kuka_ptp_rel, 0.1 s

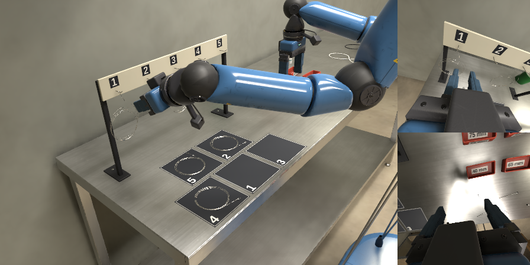R joints -22 22 86 0 -109 22, 529 -33 132, 0 0 -100, 0 -100 0, 94. L joints 46 21 84 50 -63 -47, 613 549 226, 89 -5 -45, 1 -99 13, 26. Torso joints 795. Base. Camera 2 996 553, 61 -62 -49, -74 -67 -7

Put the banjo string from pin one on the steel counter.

L: PTP_REL {A1 0.27, A2 1.12, A3 -1.35, A4 1.07, A5 0.53, A6 -0.51}
